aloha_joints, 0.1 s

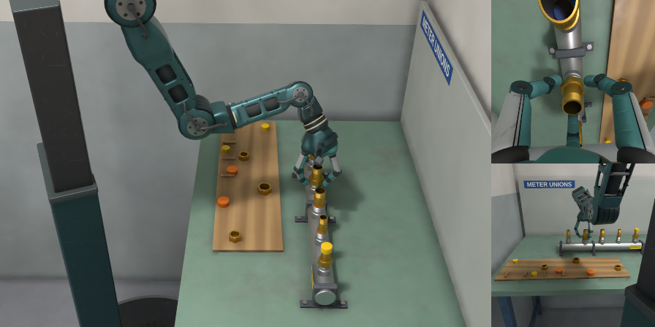R joints 9 15 89 -29 -78 -132, 498 -122 928, -1 0 -100, -53 85 1, 42, tips 0 -30 153, 25 14 152, -25 15 152. Torso joints 811. Base. Camera -158 -1288 1960, 29 75 -60, 93 -36 0
[0.163, 0.270, 1.559, -0.513, -1.358, -2.309, 0.28, 0.000, -0.030, 0.153, 0.025, 0.014, 0.152, -0.025, 0.015, 0.152, 0.811, 0.000, 0.000, 0.000]

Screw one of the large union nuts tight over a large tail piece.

[0.228, 0.216, 1.634, -0.242, -1.192, -2.775, 0.25, 0.000, -0.025, 0.153, 0.021, 0.012, 0.152, -0.021, 0.013, 0.152, 0.811, 0.000, 0.000, 0.000]
